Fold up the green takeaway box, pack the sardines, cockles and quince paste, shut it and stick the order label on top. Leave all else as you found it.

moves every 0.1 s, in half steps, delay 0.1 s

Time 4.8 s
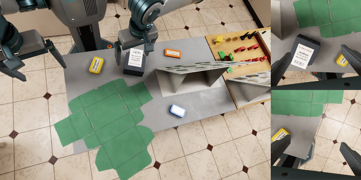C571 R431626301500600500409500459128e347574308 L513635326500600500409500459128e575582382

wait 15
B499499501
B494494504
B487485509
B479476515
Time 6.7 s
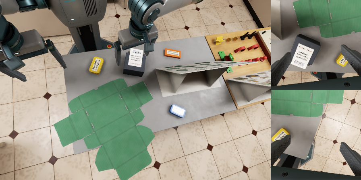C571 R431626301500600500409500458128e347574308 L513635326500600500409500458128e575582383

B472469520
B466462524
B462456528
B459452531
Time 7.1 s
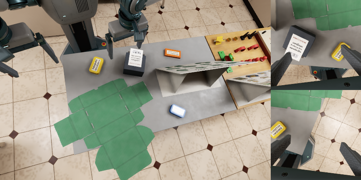C571 R422626306500600500411500453128e338574308 L503635335500600500411500454128e562582395

B456449533
B454446534
B453446534
B454447533
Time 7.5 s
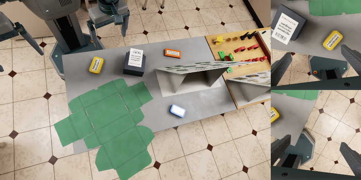C571 R408626312500600500416500445128e324574306 L485635349500600500416500445128e538582413

B456450532
B460453530
B464459526
B470465522
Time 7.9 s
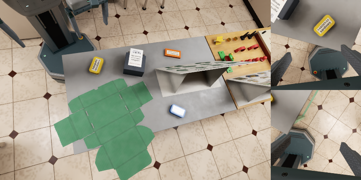C571 R391626317500600500422500438128e309574304 L465635361500600500422500438128e513582430

B476473518
B483480513
B490489507
B498494503
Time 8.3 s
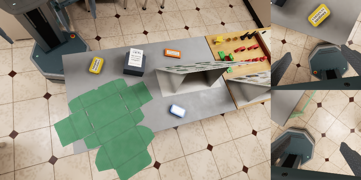C571 R382626319500600500425501434128e301574302 L454635367500600500425500434128e498582439

B506493501
B514485501
B521476502
B528467504
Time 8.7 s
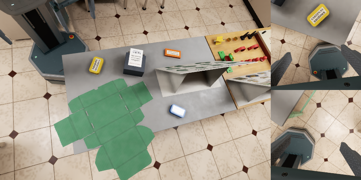C571 R382625317500600500425500433128e300574298 L454635365500600500425500433128e496582436

B535460505
B540454505
B543450505
B545448506
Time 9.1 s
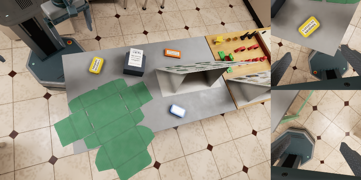C571 R381626296500600500426500433128e299574277 L451635345500600500426500433128e493582417

B546447506
B546448505
B544450505
B540454505
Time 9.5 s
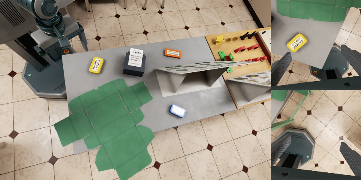C571 R379626268500600500427500431128e298574248 L449635318500600500427500431128e490582391

B535460505
B529467504
B522475503
B514483502
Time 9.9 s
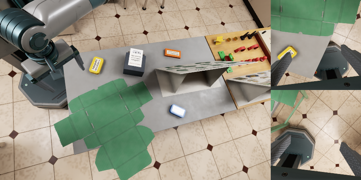C571 R379626246500600501428501430128e298574225 L448635297500600501428500430128e488582371

hold
hold
hold
hold
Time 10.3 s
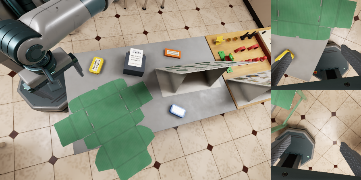C571 R379626241500600501428501430128e298574219 L448635292500600500428500430128e488582366

hold
hold
hold
hold
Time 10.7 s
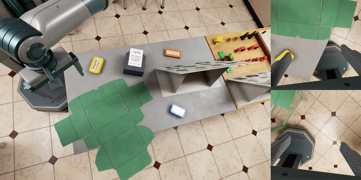C571 R379626241500600500428500430128e298574219 L448635292500600500428500430128e488582366

R505526527525516503500 L486526516499490532500
R511554552553534505497 L471552525497480563500
R524576572577552510500 L463568528496468595500
R540578581591564513493e506590456 L461566525493460609500e571664609
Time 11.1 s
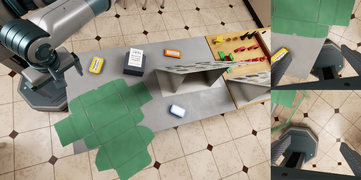C571 R379629244500600509425506435128e299576218 L446638294489599500431492428128e491587369

R552568586597572519500e507594458 L465546515493448616500
R562554586600578524496e506598461 L473524505491438617497
R579536580604584529500e508602464 L491502494491428617500
R596524570605588535494e510604468 L514486481492420614497
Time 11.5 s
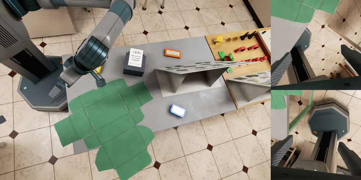C571 R386640256503584554407522472117e299590211 L441646296438578488465459416126e501611386

R614512553604590541500e515602472 L543472471497414611500
R629504536603590546495e520596476 L566462463501410606500
R642498519600590550500e528590480 L589460458506406603500
R654498504598588554493e533582484 L605460457511406600496
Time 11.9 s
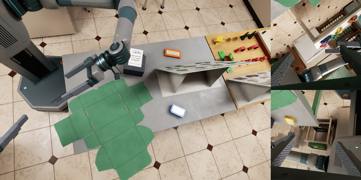C571 R402643265523548585403503524106e301604207 L444644292418534454528454416123e502631408

R663502492596586558500e542574488 L617468457516408596500
R671508482592584560494 L623474458521410593500
R674516475589580562500 L619482460524416591500
R673522474586576564493 L614490463527420592497
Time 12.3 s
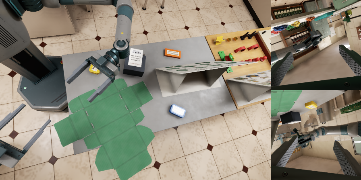C571 R426643266552515584427457553093e307615205 L460638286440501420580487441119e498639425

R668530477579572566500 L602500466529426591500
R663536480575568566493 L591510471532430591500
R653542488569566568500 L574520475533434590500
R644546496564562568493 L561528476535438589496
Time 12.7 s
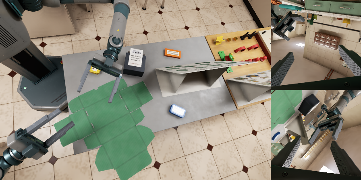C571 R452647262577506563469416545079e318623204 L477638280478495403591535478116e495642431

R631548505560560569500 L547538480536442586500
R618550511554558567493e614518523 L535550485539446584500
R604550515552556567500e615512529 L526560493542446582500
R590548519547554567494e617496535 L517568501546448580496e521484428
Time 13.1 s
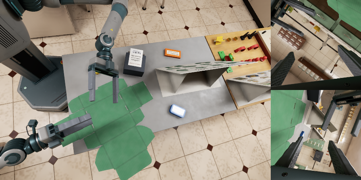C571 R473654261589519541512402518065e333626207 L486643276508511401566574513112e497641426

R576544519547554567500 L509574511548448576500
R564538519544554567493 L505578523553448573500
R551534520545552564500 L501576535556448566500
R539528520545552564495 L498572546559446564496
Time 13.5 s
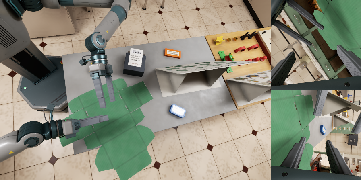C571 R486662263588542523546412485052e350625212 L489653277523540411523586545108e500638416

R527522521546550561500e595444556 L495566560562446558500
R518514522547550560495e585448555 L492558569566448555500
R512508523550548556500e576458553 L489544580565450551500
R509502525552546552495 L486530587566452548500
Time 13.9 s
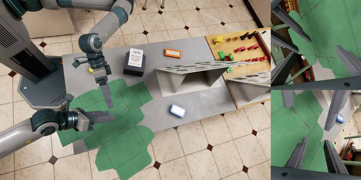C571 R492666266575564515562438452042e365617220 L489664284526573436481569570104e502633404

R507494526552544548500 L482514592564454545500
R504488526552542545493 L481500593563456543496
R503482524552540541500 L478486589561460540500e499454453
R502478522549536536500 L479476582553466535500e496446460
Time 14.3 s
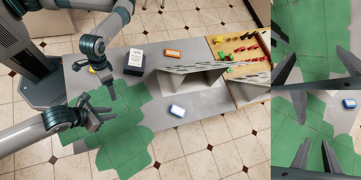C571 R494667270560578518560472425030e374614227 L487668298517594470449534579104e502626396

R502482518537526524500 L482476558539476525500
L489482535
hold
hold
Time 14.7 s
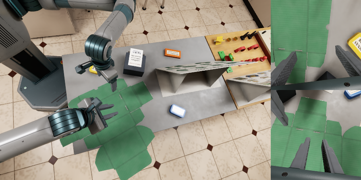C571 R495664273551582527549498413030e379614230 L484666308504600494434507575100e502619392

hold
R497498499500500500500 L497498499
hold
hold
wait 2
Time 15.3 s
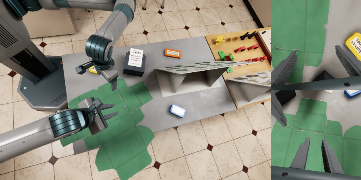C571 R495664273550582527548500412030e379614231 L484665309503600496434505575100e502619391

R496496500
L496498500
R493496500
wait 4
R499540498 L499542498
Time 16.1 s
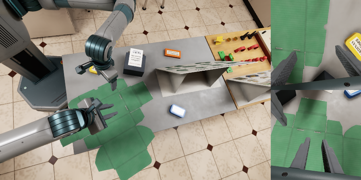C571 R494664273550582527548500412030e378614230 L484665309504600496434505575100e502619391

R500582496500502500500e502548496 L501586497
R501622494e505568497 L501626494500502500500
R503632493 L503634493
R500616496 L501602497
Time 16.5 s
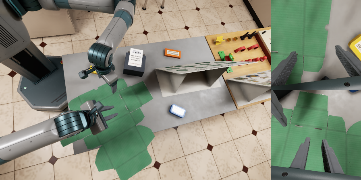C571 R495676272550582527547500412030e379619230 L485678308503600496434505575100e502624392

R496592498 L499560498
R496566500
R496546500
R497530499
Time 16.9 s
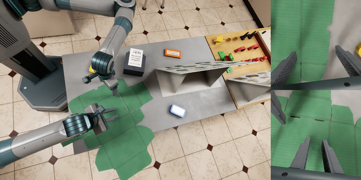C571 R495690272550582527547500412030e379628229 L485688308503600496434505575100e502630393

hold
hold
R497518499
hold
hold
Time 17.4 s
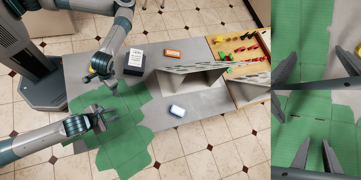C571 R495691272551581527547500412030e379630229 L485688308503600496434506575100e502631393

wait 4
L504518495
L507534489
L511536484
L512522478
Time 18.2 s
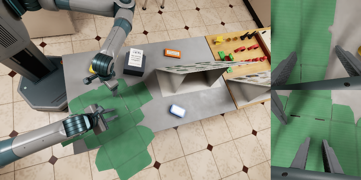C571 R495691272552581527547500412030e379630229 L485691307503600496434506575100e502632392

L509508477
L509504477498500501500
L507504481489500509500
L506500484480502520500
